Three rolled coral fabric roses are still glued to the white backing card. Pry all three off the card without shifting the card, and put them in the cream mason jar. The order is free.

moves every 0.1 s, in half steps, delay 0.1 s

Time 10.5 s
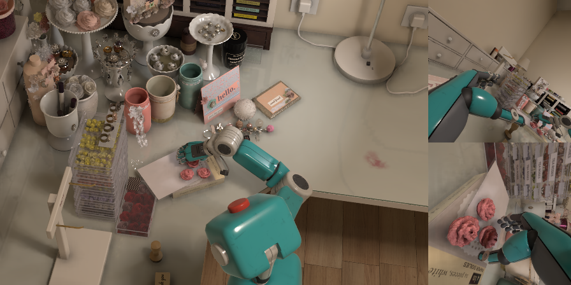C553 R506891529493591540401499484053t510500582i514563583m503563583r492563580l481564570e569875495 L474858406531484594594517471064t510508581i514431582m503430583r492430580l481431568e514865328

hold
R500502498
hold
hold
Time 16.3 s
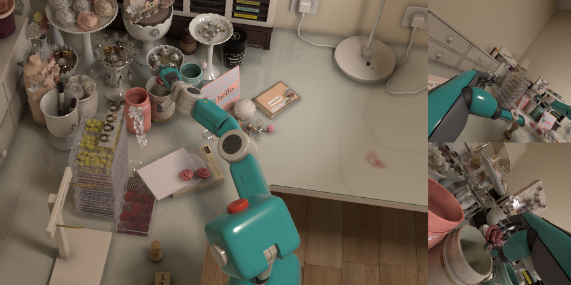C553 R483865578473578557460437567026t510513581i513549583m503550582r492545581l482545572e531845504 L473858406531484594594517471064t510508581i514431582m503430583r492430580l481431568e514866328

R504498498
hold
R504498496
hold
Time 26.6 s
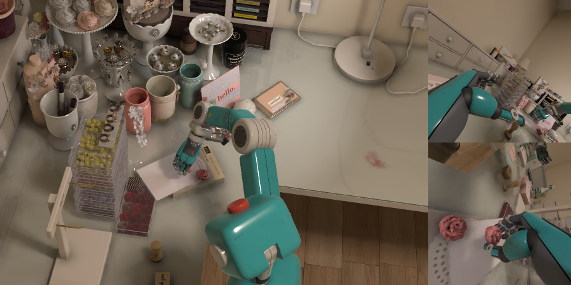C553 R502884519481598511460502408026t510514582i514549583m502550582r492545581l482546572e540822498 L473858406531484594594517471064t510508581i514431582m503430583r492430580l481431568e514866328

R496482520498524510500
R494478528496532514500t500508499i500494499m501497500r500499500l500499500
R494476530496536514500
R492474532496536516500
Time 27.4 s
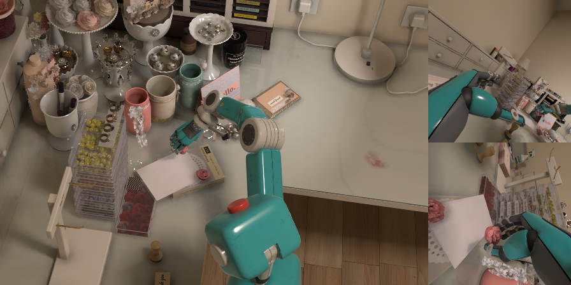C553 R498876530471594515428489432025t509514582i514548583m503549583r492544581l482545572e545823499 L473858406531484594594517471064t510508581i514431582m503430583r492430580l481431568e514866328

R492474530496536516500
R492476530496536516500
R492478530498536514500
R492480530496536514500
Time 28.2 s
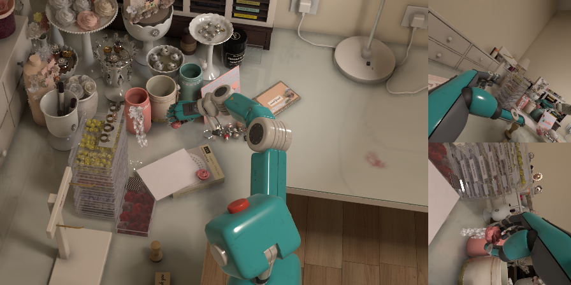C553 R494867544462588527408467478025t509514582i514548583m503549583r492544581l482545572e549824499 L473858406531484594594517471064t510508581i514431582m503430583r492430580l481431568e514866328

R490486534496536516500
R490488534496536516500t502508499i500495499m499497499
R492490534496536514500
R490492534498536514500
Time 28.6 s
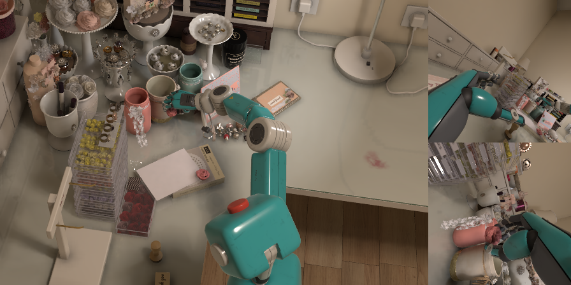C553 R491864552461585535410457504025t509514582i514548583m503549583r492544581l482545572e549825500 L473858406531484594594517471064t510508581i514431582m503430583r492430580l481431568e514866328

R490494534498536514500
R490496534496536516500
R490496536496536516500
R490498536496536516500
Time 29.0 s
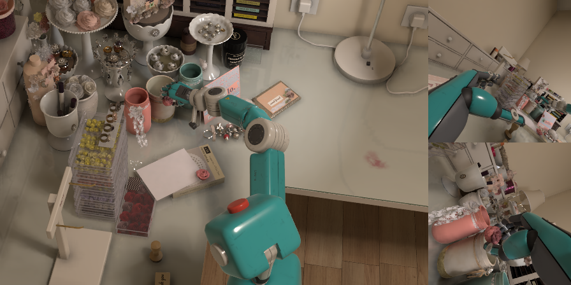C553 R489863560462582542419448528025t511514582i514548583m502549583r492544581l482545572e548829501 L473858406531484594594517471064t510508581i514431582m503430583r492430580l481431568e514866328

R488500536496536514500
R488500536496536514500
R488500536498536514500
R491500538498536516500
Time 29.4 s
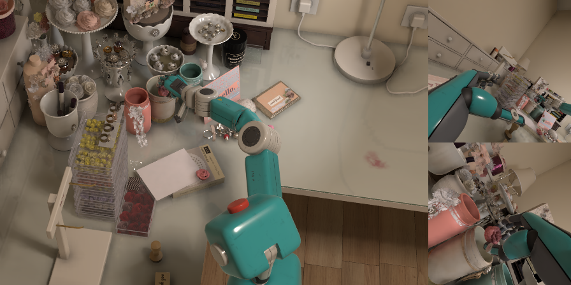C553 R485864568466580549435442549025t511514582i514548583m502549583r492544581l482545572e544835504 L473858406531484594594517471064t510508581i514431582m503430583r492430580l481431568e514866328

R495498538496536516500t500508498
R494498532496532514500
R490500524496526512500
R492500512498516508500e448522487 Le496502502
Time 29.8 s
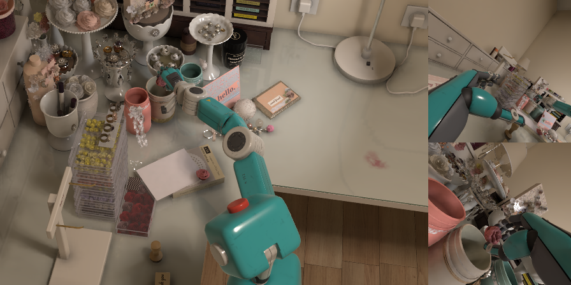C553 R484864577471578555456438565025t510514582i514548583m502549583r492544581l482545572e534841504 L473858406531484594594517471064t510508581i514431582m503430583r492430580l481431568e514866328

Re478520494
hold
hold
hold
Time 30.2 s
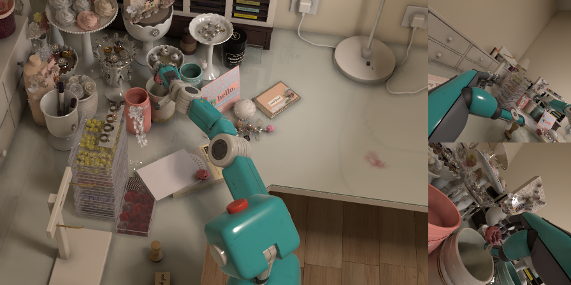C553 R482864579472578556463437569025t510514582i514548583m502549583r492544581l482545572e528844502 L473858406531484594594517471064t510508581i514431582m503430583r492430580l481431568e514866328

hold
R502510496
R502522496
R502526496
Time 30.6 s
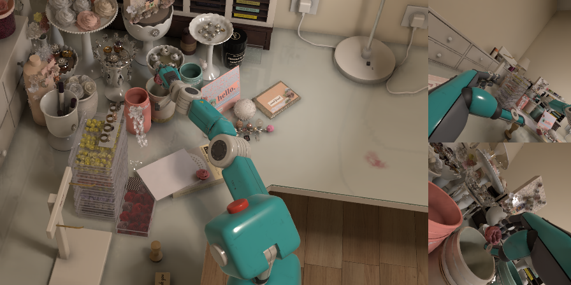C553 R482865579472578556463437568025t510514582i514548583m502549583r492544581l482545572e528845502 L473858406531484594594517471064t510508581i514431582m503430583r492430580l481431568e514866328

R502522496502500500500
R504514494
R504504494
Rt499508498m501497499 Le498492504
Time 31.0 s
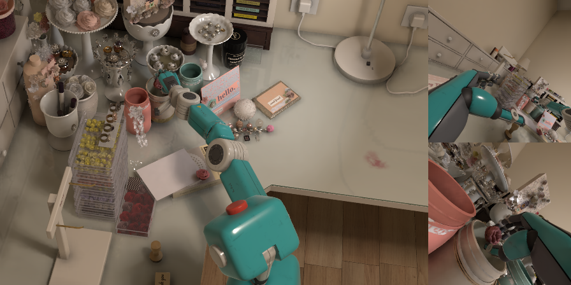C553 R482870579473578556462437568025t510514582i514548583m502549583r492544581l482545572e527849502 L473858406531484594594517471064t510508581i514431582m503430583r492430580l481431568e514867328

hold
hold
hold
hold
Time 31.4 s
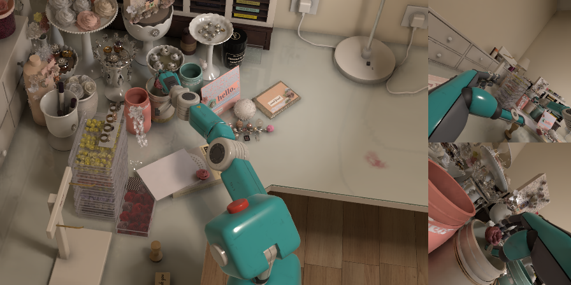C553 R482870579472578557463437568025t509514582i514548583m503549582r492544581l482545572e527848502 L473858406531484594594517471064t510508581i514431582m503430583r492430580l481431568e514865328

Rt502508499
hold
Rt502506499i499496499m500498499
Rt500502500i500499500m500499500
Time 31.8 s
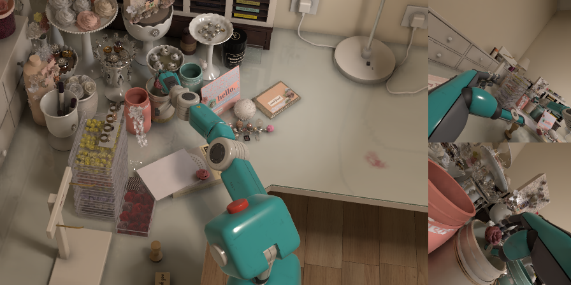C553 R482870579472578557463437568025t510514582i514548583m503549582r492544581l482545572e527848502 L473858406531484594594517471064t510508581i514431582m503430583r492430580l481431568e514865328

Rt499499500i500501500m500501500r500501500l500501500
Rt499497500i500503500m500504500r500504500l500504500
Rt499495500i500505500m500505500r500506500l500506500
Rt500491500i500508500m500508500r500513500l500511500
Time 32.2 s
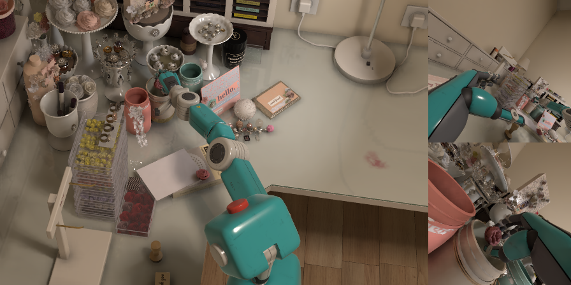C553 R482870579472578557463437568028t509512582i514550583m503550582r492545581l482546572e527848502 L473858406531484594594517471064t510508581i514431582m503430583r492430580l481431568e514865328

Rt501493500i500506500m500505500r500510500
Rt501496500r500508500
hold
Rm499500500
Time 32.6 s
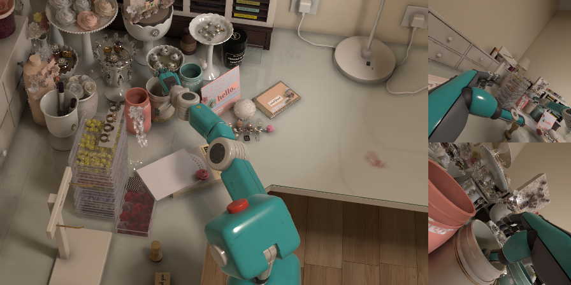C553 R482870579472578557463437568043t509505582i514557583m503557582r492557581l482557572e527848502 L473858406531484594594517471064t510508581i514431582m503430583r492430580l481431568e514865328

R502494494500498500500
R502480492500494498500
R504466490500492494500
R508460490502492492500 Le496504500
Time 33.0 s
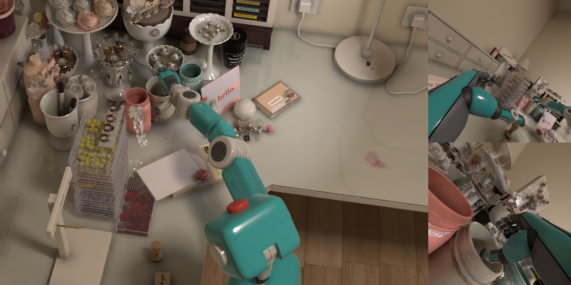C553 R482869579472578556461437567043t510504582i514557583m502557582r492558581l482557572e528847503 L473858406531484594594517471064t510508581i514431582m503430583r492430580l481431568e514865328

R512468486500490492500
R514484480500488492500
R514484474502486492500
R514486472504486492500e546484505
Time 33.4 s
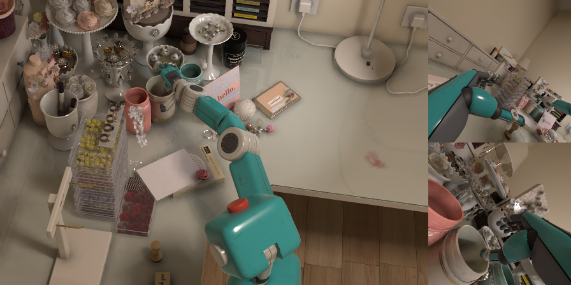C553 R484863576472579554451440563043t510504582i514557583m502557582r492558581l482557572e533840503 L473858406531484594594517471064t510508581i514431582m503430583r492430580l481431568e514866328

R514486468502484492500e542482501
R519490460502480488500e544474497
R523492452502476486500e548468493
R531494446504474484500e550460487
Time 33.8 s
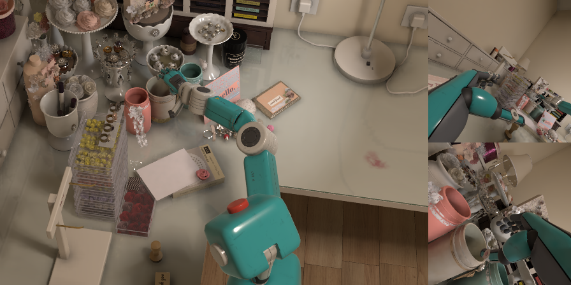C553 R487861569472580552439443555043t510504582i514557583m502557582r492558581l482557572e544836504 L473858406531484594594517471064t510508581i514431582m503430583r492430580l481431568e514866328

R535494442504472482500e546456481
R535498440502470482500
R533502440502470480500
R533506442502470480500
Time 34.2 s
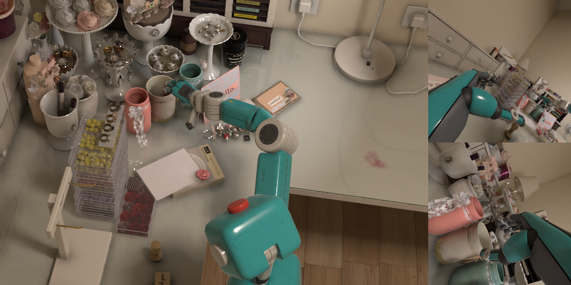C553 R493861558472583548422451539043t510504582i514557583m502557582r492558581l482557572e554827500 L473858406531484594594517471064t510508581i514431582m503430583r492430580l481431568e514866328

R533510444502468480500
R531512444504468480500
R529516446504470480500
R527520448504470480500
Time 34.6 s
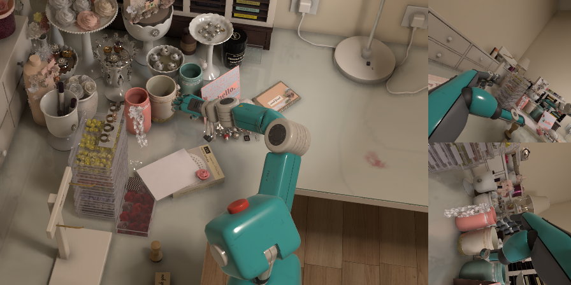C553 R499863548473585545410461521043t510504582i514557583m502557582r492558581l482557572e559820495 L473858406531484594594517471064t510508581i514431582m503430583r492430580l481431568e514866328

R527522448502468480500
R527526450502468480500
R527528450504470482500
R527530450504470482500
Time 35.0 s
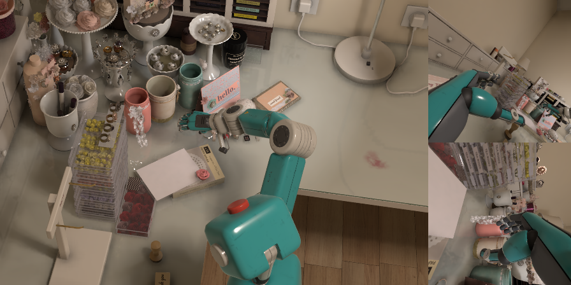C553 R505869536476588541403476496043t510504582i514557583m502557582r492558581l482557572e561816491 L473858406531484594594517471064t510508581i514431582m503430583r492430580l481431568e514866328

R527530452502468480500
R525532452502468480500
R525530452504470480500
R523526456504472482500
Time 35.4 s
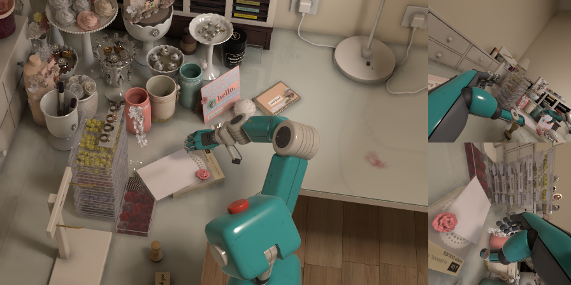C553 R510876526480590538404490473043t510504582i514557583m502557582r492558581l482557572e562814489 L473858406531484594594517471064t510508581i514431582m503430583r492430580l481431568e514866328

R521524462502476484500
R514516476500484490500
R506506490500494496500
hold
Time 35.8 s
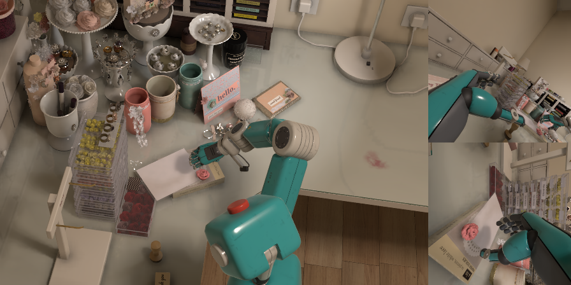C553 R513880519483591537409499459043t510504582i514557583m502557582r492558581l482557572e562813488 L473858406531484594594517471064t510508581i514431582m503430583r492430580l481431568e514866328

R502498498
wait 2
R502516498t500494500i500506500m500506500r500505500l500505499
R502532498
R502538498
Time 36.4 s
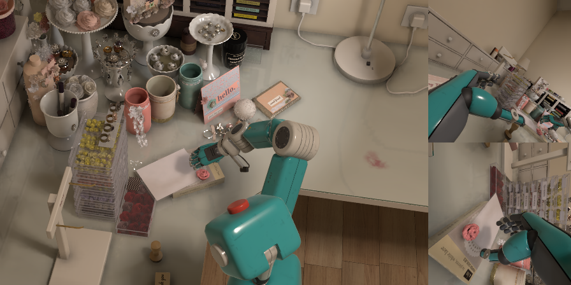C553 R513881519483591537408500460044t510504582i514558583m502558583r492559581l482558572e562813488 L473858406531484594594517471064t510508581i514431582m503430583r492430580l481431568e514866328

R502534500l500503499
R502528500
R502524500
R502522498
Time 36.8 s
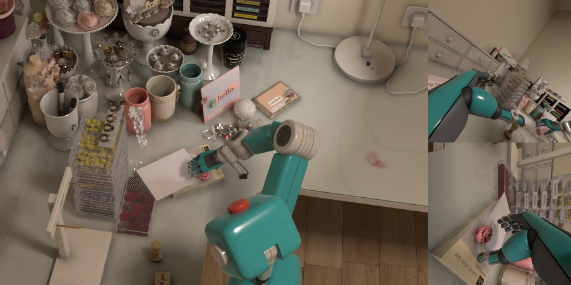C553 R514889519483591537408499460054t510499582i514563583m502563582r492563581l482563570e564819492 L473858406531484594594517471064t510508581i514431582m503430583r492430580l481431568e514866328

R502518500
R502510500
hold
hold
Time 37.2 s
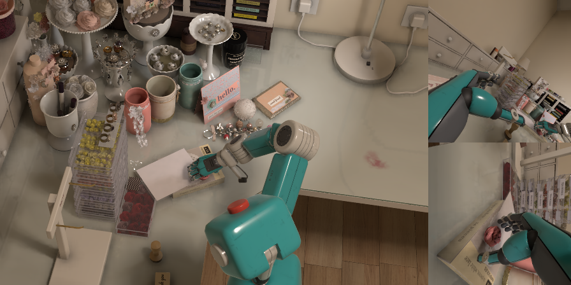C553 R514893520483591537409499460055t510499582i514563583m502563582r492563581l482564570e564822494 L473858406531484594594517471064t510508581i514431582m503430583r492430580l481431568e514866328

hold
Rt500505500i500494500m500495500r500497499l500496502
hold
Rt500505500m500495500r500496500l500496502
Rt500505500i500495500m500495500r500495500l500495501
Rt500505500i500495500m500495500r500494500l500495500
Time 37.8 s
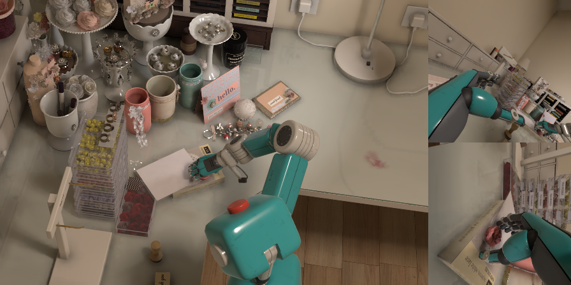C553 R514893520483591537408499460045t510503582i514557583m502558582r492560580l482560572e564822494 L473858406531484594594517471064t510508581i514431582m503430583r492430580l481431568e514866328

Rt500505500i500495500m500495500l500496500
Rt500505500i500495500m500495500r500495500l500499499
Rt500505500i500495500m500495500r500495500l500501499
Rt500499500i501500500m500495500r500495500l499502498
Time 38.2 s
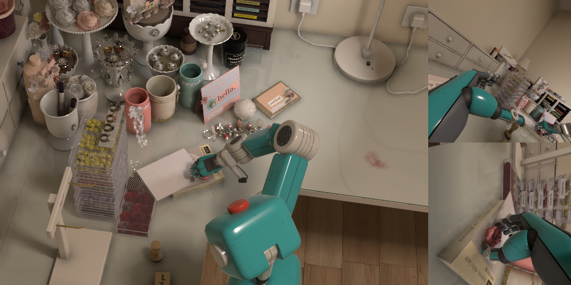C553 R514893520483591537408499460035t510508582i514553583m502553583r492554580l482553574e564822494 L473858406531484594594517471064t510508581i514431582m503430583r492430580l481431568e514866328

Rt500504500i500499500m501500500r500495500l499496498
Rt501510499i500496500m501500500
hold
R502498498500500496500t500507499m500497499r500498500l500498500
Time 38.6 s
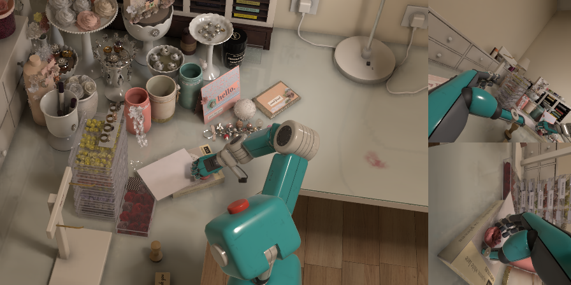C553 R514893520483591537408499460034t510508582i514552583m503552583r492548580l482549572e564822494 L473858406531484594594517471064t510508581i514431582m503430583r492430580l481431568e514866328

R500496498500500490500i500495499m500496499l500498500
R500496500500500484500t500505500i500494499r500497500l500497500
R500496500498500482500m500496500
R498496498498500480500t500506499m500497500
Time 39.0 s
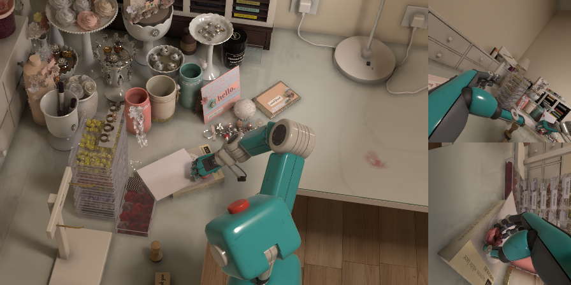C553 R514892520489592537409505460028t510512582i514549583m503551582r492546580l482547572e560819494 L473858406531484594594517471064t510508581i514431582m503430583r492430580l481431568e514866328

R498496498500500480500t500507499m500497500r500498500l500498500
R500490498500500486500t500508499i499496500
R502480498500500494500i499496499m500497499
R502468498m500496499
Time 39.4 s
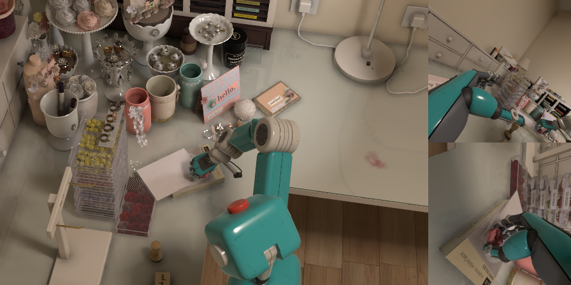C553 R513892520501593537410517460027t510512582i514548583m503550583r492544580l482545572e551815492 L473858406531484594594517471064t510508581i514431582m503430583r492430580l481431568e514866328

R502458498i500495499
R502464498
R502480500
R502494500
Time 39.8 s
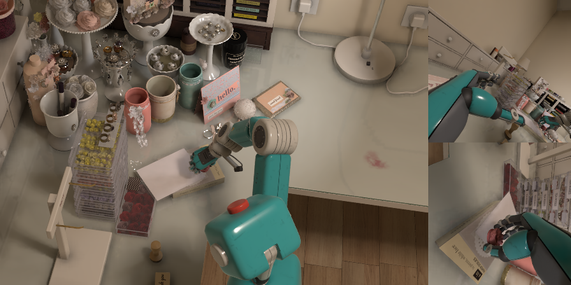C553 R513884519502593536410518460027t510512582i514547583m503549583r492544580l482544572e550810488 L473858406531484594594517471064t510508581i514431582m503430583r492430580l481431568e514866328

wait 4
R502500500
hold
R502500500
Rt499508499m500498500
hold
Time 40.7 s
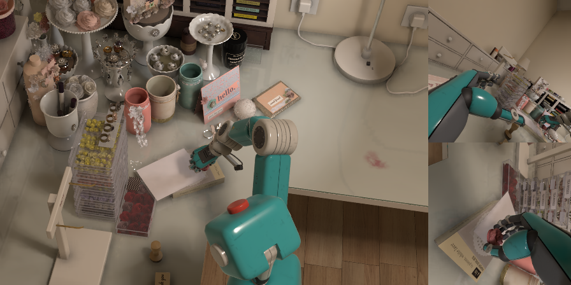C553 R513884520502593536410518460026t510512582i514547583m503549583r492543580l482544572e550810487 L473858406531484594594517471064t510508581i514431582m503430583r492430580l481431568e514866328

hold
R496488514500510508500
R488478528500520516500
R481470538500528520500
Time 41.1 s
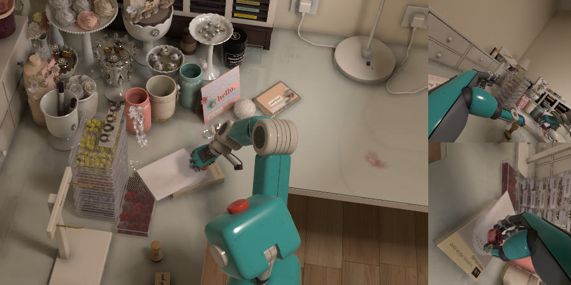C553 R513883521501593536409516462026t509513582i514547583m503549583r492543580l482544572e550810488 L473858406531484594594517471064t510508581i514431582m503430583r492430580l481431568e514866328

R479468542500530522500
R479466544500532524500
R481466544500532524500
R481466542500530524500
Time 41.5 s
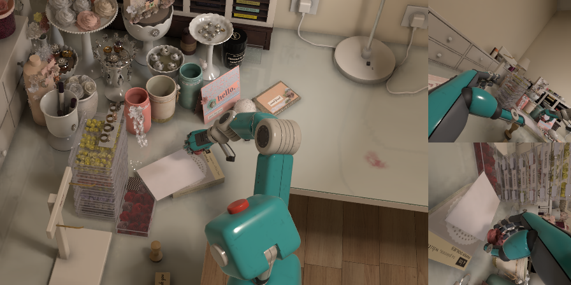C553 R508877530494593536402501482025t509513582i514547583m503549583r492543580l482544572e552811489 L473858406531484594594517471064t510508581i514431582m503430583r492430580l481431568e514866328

R479468542500530524500
R479470544500530524500
R479470544502532522500
R479474544502532522500
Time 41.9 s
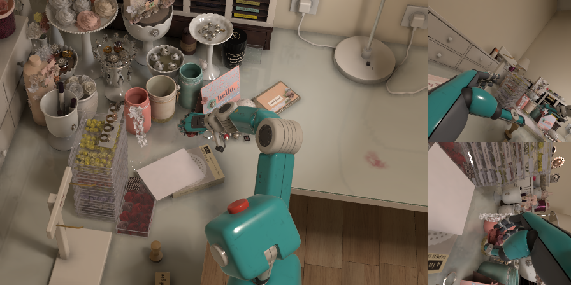C553 R503870539487592538401484504025t509513582i514547583m503549583r492543580l482544572e553813491 L473858406531484594594517471064t510508581i514431582m503430583r492430580l481431568e514866328

R479476546500530524500
R477480546500530524500
R477484546500532524500
R477488548500532524500
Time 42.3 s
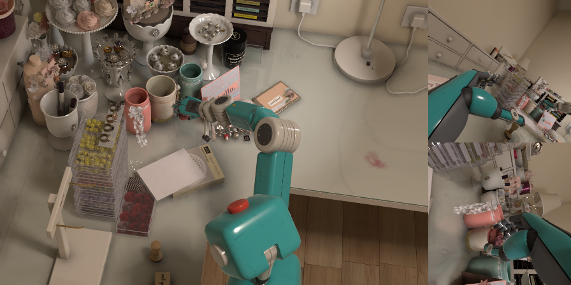C553 R498865549481589541409468526025t509513582i514547583m503549583r492543580l482544572e552817494 L473858406531484594594517471064t510508581i514431582m503430583r492430580l481431568e514866328

R475490548502530524500
R475492548502530522500t501507498m500497499
R475496550500530522500
R473500550500530524500
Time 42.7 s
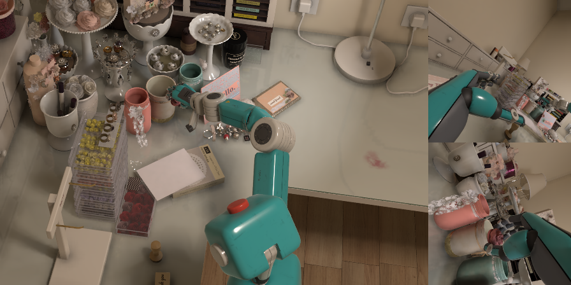C553 R493863559476585546424454545025t509513582i514547583m503549583r492543580l482544572e551825500 L473858406531484594594517471064t510508581i514431582m503430583r492430580l481431568e514866328

R473500550502530524500
R479500548502530522500t500508499
R485500544500528518500
R488500536500524518500
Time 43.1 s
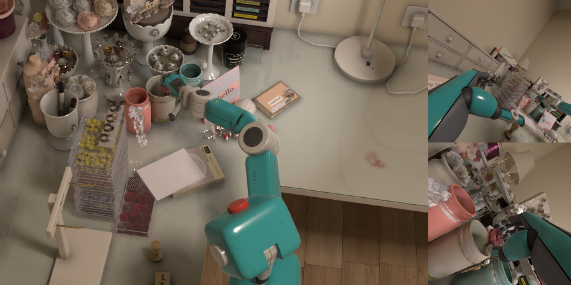C553 R487864569473582551441444559025t510513582i514547583m503549583r492543580l482544572e544838504 L473858406531484594594517471064t510508581i514431582m503430583r492430580l481431568e514866328

R486500526500518514500
R490502524500516512500
R488498514502510510500
hold
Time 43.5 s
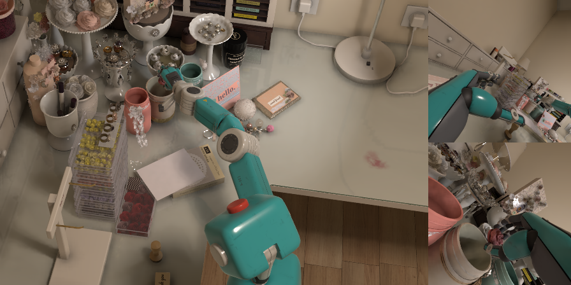C553 R484865578473579555460439568025t510513582i514547583m503549583r492543580l482544572e531842503 L473858406531484594594517471064t510508581i514431582m503430583r492430580l481431568e514866328

hold
hold
R502498496
hold
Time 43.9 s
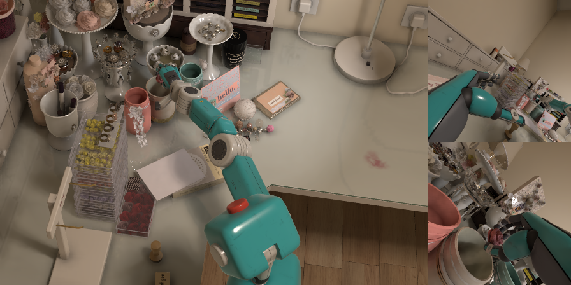C553 R483864579472578557463437568025t510513582i514547583m503549583r492543580l482544572e528844502 L473858406531484594594517471064t510508581i514431582m503430583r492430580l481431568e514866328

hold
hold
R504508496
R504520496
